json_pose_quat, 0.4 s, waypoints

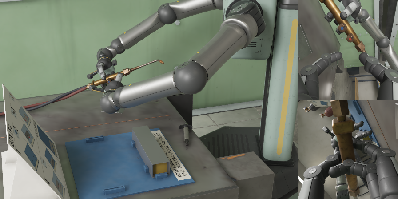R 620 38 587, -20 97 -11, -41 -19 -89, 0, tips 0 -16 147, 23 13 146, 0 -19 107, -23 17 148. L 553 136 608, 8 -99 -13, -31 -15 94, 30, tips 0 29 144, 23 -102 129, 0 -19 145, -23 -102 130. Base. Camera 238 1800 1330, 10 -90 -42, -99 -11 -1
{"right": {"position": [0.620, 0.038, 0.587], "rotation": [0.630, -0.740, 0.094, 0.216], "gripper": 0.000, "thumb": [0.000, -0.016, 0.147], "index": [0.023, 0.013, 0.146], "middle": [0.000, -0.019, 0.107], "ring": [-0.023, 0.017, 0.148]}, "left": {"position": [0.553, 0.136, 0.608], "rotation": [0.646, 0.747, -0.091, 0.132], "gripper": 0.030, "thumb": [0.000, 0.029, 0.144], "index": [0.023, -0.102, 0.129], "middle": [0.000, -0.019, 0.145], "ring": [-0.023, -0.102, 0.130]}, "base": [0.000, 0.000, 0.000]}

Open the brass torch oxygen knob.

{"right": {"position": [0.618, 0.043, 0.595], "rotation": [0.653, -0.716, 0.102, 0.224], "thumb": [0.000, 0.005, 0.138], "index": [0.023, 0.002, 0.142], "middle": [0.000, -0.027, 0.106], "ring": [-0.023, 0.002, 0.141]}, "left": {"position": [0.578, 0.122, 0.604], "rotation": [0.660, 0.730, -0.103, 0.144], "gripper": 0.035, "thumb": [0.000, 0.027, 0.145], "index": [0.023, -0.103, 0.129], "middle": [0.000, -0.024, 0.147], "ring": [-0.023, -0.103, 0.129]}}
